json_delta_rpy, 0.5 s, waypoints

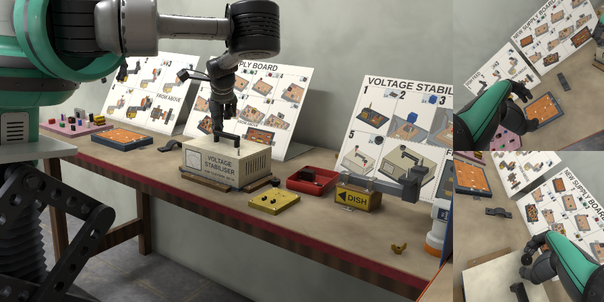R 553 -86 828, 0 -1 -100, 78 63 -1, 32, tips 14 23 125, 23 70 125, 7 70 125, -10 41 64, -22 39 58. L 449 244 952, -1 0 -100, -100 1 1, 43, tips 15 -18 124, 24 -76 126, 6 -76 125, -10 -40 66, -22 -39 60. Base. Camera -419 -915 1192, 73 60 -32, 64 -77 1

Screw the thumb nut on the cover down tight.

{"right": {"position": {"x": 3.3, "y": 0.0, "z": 1.3}, "rotation": {"roll": 0.6, "pitch": 0.0, "yaw": 40.8}, "grip": 0.34, "thumb": {"thumb_x": 0.1, "thumb_y": 0.1, "thumb_z": 0.0}, "index": {"index_x": 0.0, "index_y": 0.1, "index_z": 0.0}, "middle": {"middle_x": 0.0, "middle_y": -0.1, "middle_z": 0.0}, "ring": {"ring_x": 0.0, "ring_y": -1.0, "ring_z": 1.6}, "little": {"little_x": 0.1, "little_y": 0.1, "little_z": 1.0}}, "left": {"position": {"x": 0.0, "y": -0.2, "z": 0.2}, "thumb": {"thumb_x": 0.1, "thumb_y": -0.9, "thumb_z": 0.0}, "index": {"index_x": 0.0, "index_y": 0.2, "index_z": 0.0}, "middle": {"middle_x": 0.0, "middle_y": -0.1, "middle_z": 0.0}, "ring": {"ring_x": 0.0, "ring_y": 0.4, "ring_z": -0.3}, "little": {"little_x": 0.3, "little_y": -0.2, "little_z": -0.6}}, "base": {"forward": 0.1, "left": 0.0, "turn_left": 0.0}}
